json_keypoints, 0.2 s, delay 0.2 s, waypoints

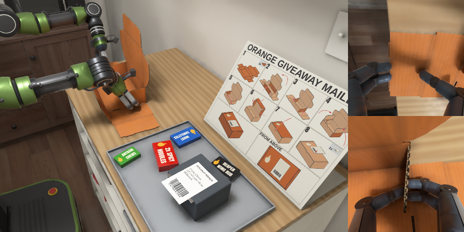R 565 -120 5, 49 -3 -87, -3 -100 2, 0, tips 0 -7 128, 12 11 130, -12 8 125. L 537 215 2, 0 -9 -100, -1 -100 9, 51, tips 0 34 130, 12 -34 131, -12 -34 131. Base. Camera 331 -964 624, 34 71 -62, 90 -43 1
{"right": {"points": [505.4, -116.1, 108.9, 565.0, -110.1, 4.5, 564.4, -130.1, 4.9], "thumb": [0.0, -7.1, 127.8], "index": [11.5, 10.9, 130.4], "middle": [-11.5, 8.3, 124.7]}, "left": {"points": [536.8, 225.0, 122.0, 536.4, 179.3, 5.5, 536.9, 249.9, -0.6], "thumb": [0.0, 33.6, 129.8], "index": [11.5, -34.5, 131.0], "middle": [-11.5, -34.3, 130.9]}, "base": [0.0, 0.0, 0.000]}

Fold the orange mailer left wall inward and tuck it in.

{"right": {"points": [503.6, -116.0, 91.0, 563.0, -108.9, -13.4, 562.4, -128.9, -13.2], "thumb": [0.0, -2.9, 126.4], "index": [11.5, 4.7, 128.4], "middle": [-11.5, 5.7, 129.2]}, "left": {"points": [538.5, 233.4, 124.4, 537.4, 182.0, 12.5, 538.1, 236.6, 1.2], "thumb": [0.0, 33.5, 129.4], "index": [11.5, -25.4, 130.0], "middle": [-11.5, -25.3, 128.9]}, "base": [0.0, -0.1, -0.001]}
